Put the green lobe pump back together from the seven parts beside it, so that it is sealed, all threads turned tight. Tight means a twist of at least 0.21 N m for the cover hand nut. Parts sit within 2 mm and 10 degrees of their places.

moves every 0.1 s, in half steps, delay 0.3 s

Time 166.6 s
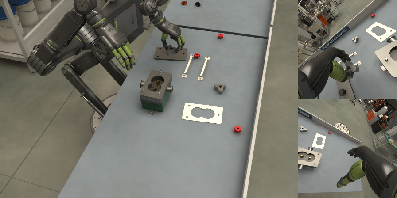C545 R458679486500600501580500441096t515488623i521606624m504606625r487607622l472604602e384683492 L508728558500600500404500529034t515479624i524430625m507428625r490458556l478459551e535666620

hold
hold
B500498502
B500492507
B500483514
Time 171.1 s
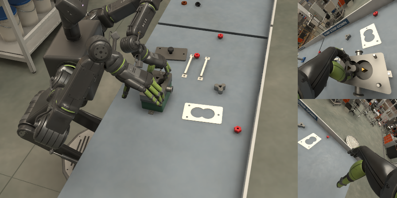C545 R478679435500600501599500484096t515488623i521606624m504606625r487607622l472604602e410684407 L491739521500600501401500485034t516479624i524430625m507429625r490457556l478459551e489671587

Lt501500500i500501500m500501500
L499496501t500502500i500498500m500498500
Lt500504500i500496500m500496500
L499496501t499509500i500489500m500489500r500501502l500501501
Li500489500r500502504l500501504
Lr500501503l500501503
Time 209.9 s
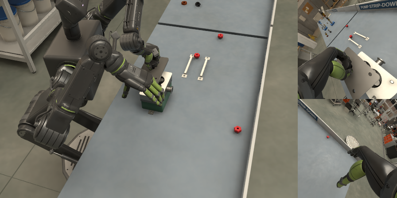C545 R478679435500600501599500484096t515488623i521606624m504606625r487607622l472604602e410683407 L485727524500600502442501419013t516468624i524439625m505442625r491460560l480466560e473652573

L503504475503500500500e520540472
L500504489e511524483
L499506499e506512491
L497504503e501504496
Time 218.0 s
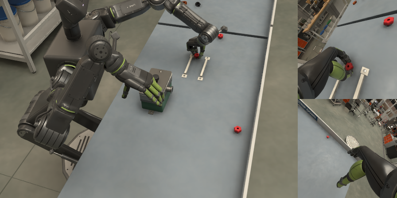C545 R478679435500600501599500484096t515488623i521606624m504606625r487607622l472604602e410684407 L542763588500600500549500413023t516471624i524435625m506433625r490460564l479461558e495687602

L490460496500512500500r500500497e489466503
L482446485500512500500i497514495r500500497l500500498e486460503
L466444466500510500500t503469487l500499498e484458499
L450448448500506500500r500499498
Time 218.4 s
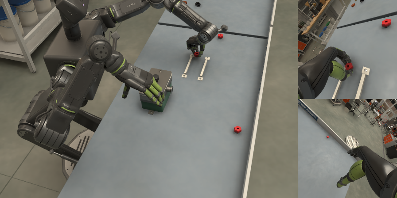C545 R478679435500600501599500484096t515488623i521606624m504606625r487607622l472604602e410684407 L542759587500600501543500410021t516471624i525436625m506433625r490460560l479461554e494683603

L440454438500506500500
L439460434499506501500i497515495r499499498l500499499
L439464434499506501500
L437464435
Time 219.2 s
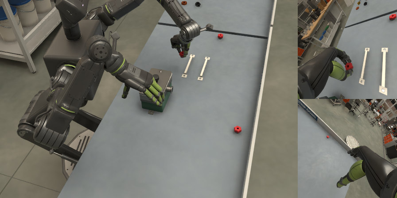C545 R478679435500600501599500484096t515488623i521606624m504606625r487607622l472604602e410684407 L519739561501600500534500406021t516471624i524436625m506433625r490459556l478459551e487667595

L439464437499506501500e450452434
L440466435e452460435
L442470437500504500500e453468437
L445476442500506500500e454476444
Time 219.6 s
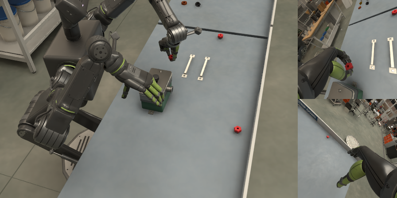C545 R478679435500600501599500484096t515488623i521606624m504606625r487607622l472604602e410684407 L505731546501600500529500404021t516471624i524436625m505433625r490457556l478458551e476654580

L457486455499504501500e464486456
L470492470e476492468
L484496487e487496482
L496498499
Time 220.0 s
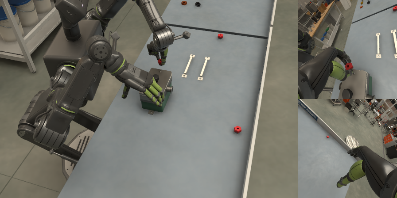C545 R478679435500600501599500484096t515488623i521606624m504606625r487607622l472604602e410684407 L493727533501600501526500403021t516471624i524436625m505433625r490457556l478458551e467648568

hold
hold
hold
hold
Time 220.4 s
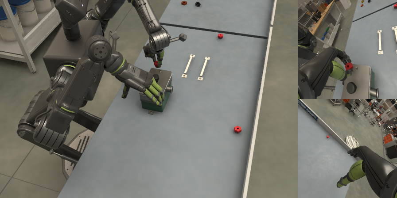C545 R478679435500600501599500484096t515488623i521606624m504606625r487607622l472604602e410683407 L492726531500600500526500403021t516471624i524436625m505433625r490457556l478458551e465648566

L507506501
L514516503
L513520504
L507520501
L501516501500500500500
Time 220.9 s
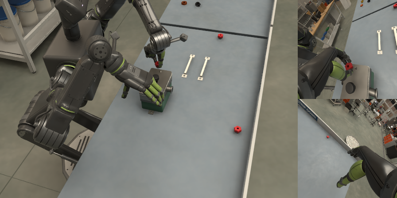C545 R478679435500600501599500484096t515488623i521606624m504606625r487607622l472604602e410683407 L493728531500600500526500403021t516471624i524436625m505433625r490457556l478458551e466649566

L500512503
L499510504
L499510501
L499506501
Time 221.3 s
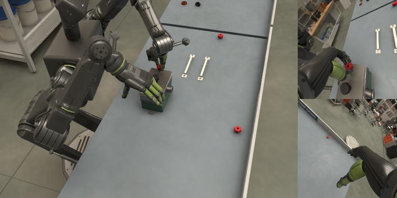C545 R478679435500600501599500484096t515488623i521606624m504606625r487607622l472604602e410683407 L494732531500600500526500403021t516471624i524436625m505433625r490457556l478458551e468651565

Lt502470488
hold
hold
L499502501500512500500
L497502500500524500500e511506511
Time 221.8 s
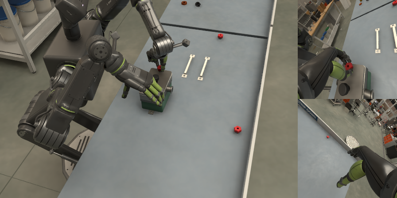C545 R478679435500600501599500484096t515488623i521606624m504606625r487607622l472604602e410684407 L494733531500600501526500403021t516471624i524436625m506433625r490457556l478458551e469651565

L496502501500540503500e528514528
L497504503500558503500e540522539
L499504501500578503500e537520545
L499502501499594501500
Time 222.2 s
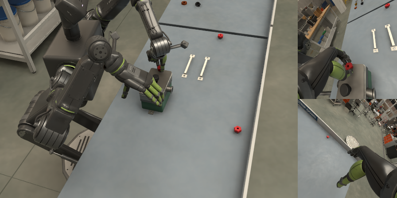C545 R478679435500600501599500484096t515488623i521606624m504606625r487607622l472604602e410684407 L494733531500600501509501400021t516471624i524436625m505433625r490457556l478458551e471652568

L497504503500602500500
L499504504501604501500
L500504503500604503500
L501506504500604503500t500470488
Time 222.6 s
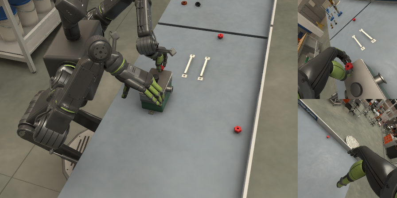C545 R478679435500600501599500484096t515488623i521606624m504606625r487607622l472604602e410683407 L494733531500600500446500416021t516471624i524436625m505434625r490457556l478458551e475653578

L501506504501604501500e509514590
L500506503501604501500
L500506503500606503500e512538607
L500508503500604503500
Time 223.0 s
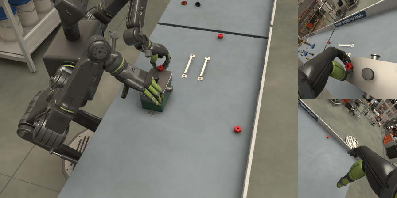C545 R478679435500600501599500484096t515488623i521606624m504606625r487607622l472604602e410684407 L494733531500600500402500478021t516472624i524437625m505434624r490457556l478458551e477654596

L500508503500600503500
L500508503500598503500e502560586
L500508503499590501500e499554566
L501508501499582501500
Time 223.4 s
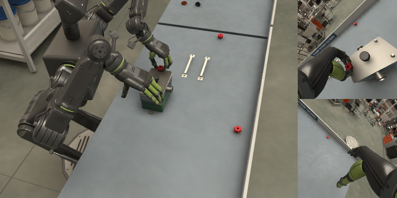C545 R478679435500600501599500484096t515488623i521606624m504606625r487607622l472604602e410683407 L493733531499600500415499552021t515472624i524437625m505434624r490457556l478458551e479664618

L501508501500580503500
L500506500500582503500e531588520
L501506499499584501500t502468487i497512495m500514494e542608503
L501506499499590501500e547614481
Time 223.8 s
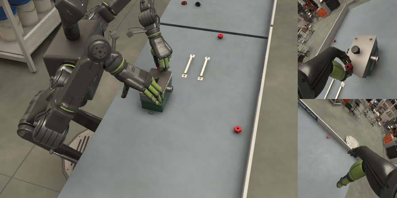C545 R478679435500600501599500484096t515488623i521606624m504606625r487607622l472604602e410684407 L493733532500600501462499593021t514472624i524438624m505435624r490457556l478458551e480675629

L501506499499598501500
L501504499500604503500
L503504497499606501500
L503504497499606501500
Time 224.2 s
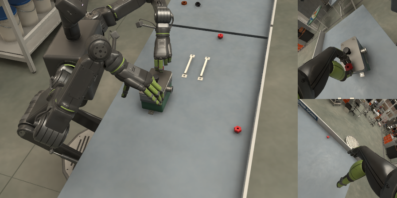C545 R478679436500600501599500484096t515488623i521606624m504606625r487607622l472604602e410684407 L494733532500600501527499596022t515473624i523438624m505435624r490457556l478458551e489696626

L503504497499606501500i499513496m501513496e529508408
L503502494501606501500e522494404
L503502494501604501500e515490405
L500502494500604500500e505464412
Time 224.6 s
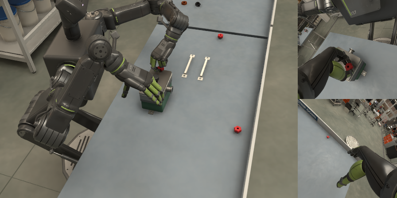C545 R478679435500600501599500484096t515488623i521606624m504606625r487607622l472604602e410684407 L494733533500600500587500549022t516473624i523437624m506435624r490457556l478458551e496701609

L500502494500604500500e494432418
L500502497501604501500e484420425
L500502497501604501500e473412434
L500502497501590501500e470422445
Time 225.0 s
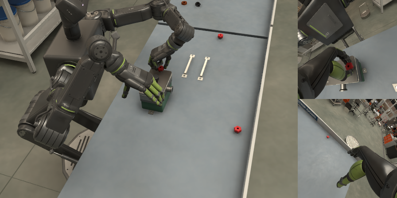C545 R478679435500600501599500484096t515488623i521606624m504606625r487607622l472604602e410684407 L494734532500600500596500473022t517472624i525436625m507434625r490457556l478458551e497693591

L499502499500570500500t499469488i496516495m498516494e476446462
L499502499499544501500e484470479
hold
L499502499500506500500t499470488m500517493
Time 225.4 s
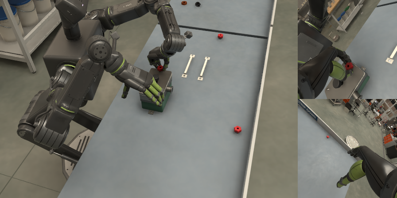C545 R478679435500600501599500484096t515488623i521606624m504606625r487607622l472604602e410684407 L495734532500600501560500420022t516471624i525435625m507433625r490457556l478458551e492677580

hold
Lt500472489i498516495m500516493
L496502499499498499500t500486496i499508498m500508497
L497502500499494499500t501500500i500499500m499500500
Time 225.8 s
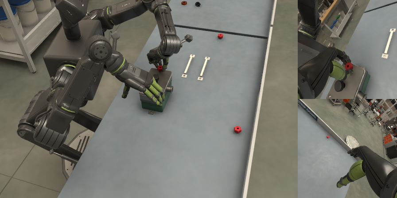C545 R478679435500600501599500484096t515488623i521606624m504606625r487607622l472604602e410684407 L495734532500600501552501415022t515471624i523435625m506433625r490457556l478458551e491676579

L497502500497488500500t500502500i499497500m500498500
L497502500497480500500t500504500i499496500m500496500
L497502500500462500500t500509500i499492500m500492500r500501502l500501502
L499498501500442500500t499509500i500492500m500492500r500501504l500501503e502500518
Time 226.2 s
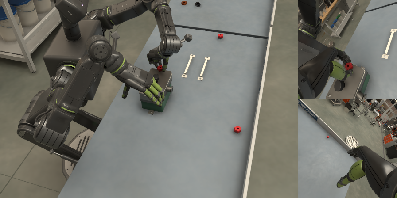C545 R478679435500600501599500484096t515488623i521606624m504606625r487607622l472604602e410684407 L495734532500600500556500417025t516472624i524433626m505431625r490457556l478458551e491676580

L500498503499420499500t499506500i500495499m501497500r500503505l501502506
L499498504499402499500i501499500r500501506l500501504e502494555
L499498504499394499500r500500504l500500503
L499498504499392499500t500499500m500501500r500499503l500500502e503518590
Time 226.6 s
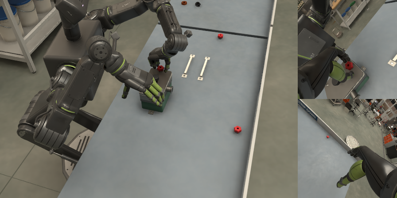C545 R478679435500600501599500484096t515488623i521606624m504606625r487607622l472604602e410684407 L495734531500600501586500448042t515481624i523424625m506423625r490459560l478460554e492676584

L496500504499392499500i500501500r500500502e506548605
L497500503499392499500r500500502e498550607
L497498503499390499500l501500501
L497498503499390499500r500501501
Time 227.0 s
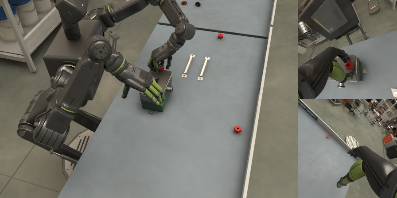C545 R478679435500600501599500484096t515488623i521606624m504606625r487607622l472604602e410684407 L495734532500600501596500527041t515481624i524425626m506425625r490459564l478460558e493680603

L497498503499392499500e451460578
L497498503499394499500l500501501
L497498503499400499500e442428536
L497498503499410499500
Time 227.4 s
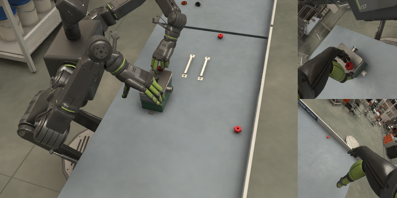C545 R478679435500600501599500484096t515488623i521606624m504606625r487607622l472604602e410684407 L495734532500600501545499589040t515481624i524426626m506425625r490460566l479460559e486679622

L499498501500418497500e435396478
L499498501500426497500
L500496500499434499500e418386424
L501496501499436499500
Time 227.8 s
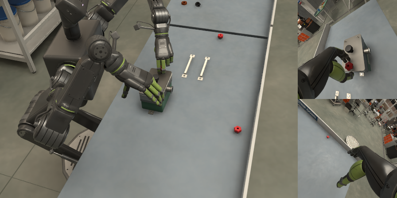C545 R478679435500600501599500484096t515488623i521606624m504606625r487607622l472604602e410684407 L494734532500600500479500598040t515481624i524426626m506425625r490460566l478461560e473661625

L501496504499438499500e399406380
L501496504499442499500e422442403
L501496501499446499500e450470431
L501498501499448499500e476486456
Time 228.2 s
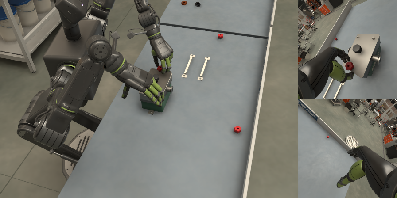C545 R478679435500600501599500484096t515488623i521606624m504606625r487607622l472604602e410684407 L494734532500600500436500577040t515481624i524426626m506425625r490460566l478461560e453637604

L501498501497446500500e494496472
L501498501499428501500e514504472
L500498500500406500500e535514462
L499500499499394499500e555524453
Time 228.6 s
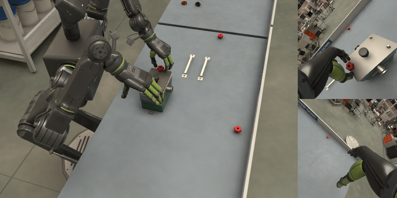C545 R478679435500600501599500484096t515488623i521606624m504606625r487607622l472604602e410683407 L494734532500600500411500546040t515481624i524426626m506425625r490460566l478461560e446633593

L499500499499392499500e570536449
L499498499499390499500e580550450
L497500500500390500500e583562453
L499500501500392500500e569560453
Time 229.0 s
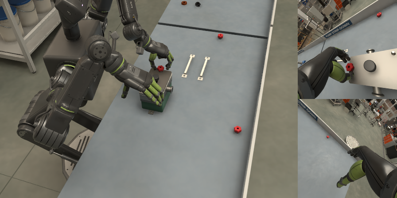C545 R478679435500600501599500484096t515488623i521606624m504606625r487607622l472604602e410684407 L494734531500600500404500472040t515481624i524426626m506425625r490460566l478461560e456638584

L500500500499392501500e568564463
L499500499499394499500e568568477
L497500503500398500500e527536470
L499500504500412500500e467486448
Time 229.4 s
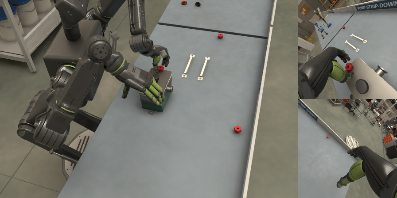C545 R478679435500600501599500484096t515488623i521606624m504606625r487607622l472604602e410683407 L494733531500600500456500410040t515481624i524426626m506425625r490460566l478461560e472651575

L500496503499432499500e440466438
L499494501499456499500e456476456
hold
hold
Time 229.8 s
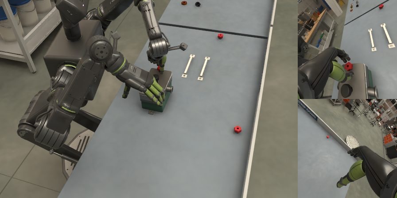C545 R478679435500600501599500484096t515488623i521606624m504606625r487607622l472604602e410684407 L494734531500600501521501402040t515481624i524426626m506425625r490460566l478461560e470652566

L501500504
hold
hold
L499498501
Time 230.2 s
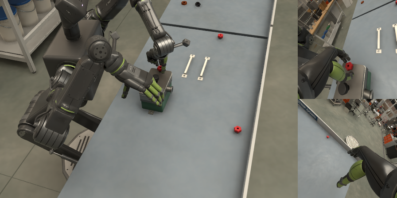C545 R478679435500600501599500484096t515488623i521606624m504606625r487607622l472604602e410683407 L494734531500600500529500404040t515481624i524426626m506425625r490460566l478461560e468651564

hold
hold
L500500503499502499500t500496500i500506500m500505500
L499500501499504499500
L499498501500506500500i500506500m500505500e506504506
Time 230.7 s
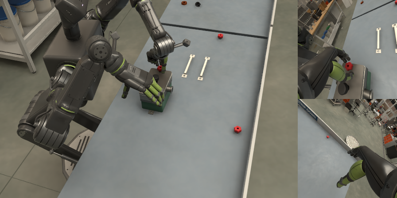C545 R478679435500600501599500484096t515488623i521606624m504606625r487607622l472604602e410683407 L494734531500600500528500404040t515481624i524426626m506425625r490460566l478461560e468651564

L499498501500508500500t500497501i500506500m500505500e510508507
L500498503500508500500t500497501i500506500m500501500e509506506
L499498501500508500500t500496500i500501499e507504504
L499500501500518500500t500494499i500500499m500499499e509504508
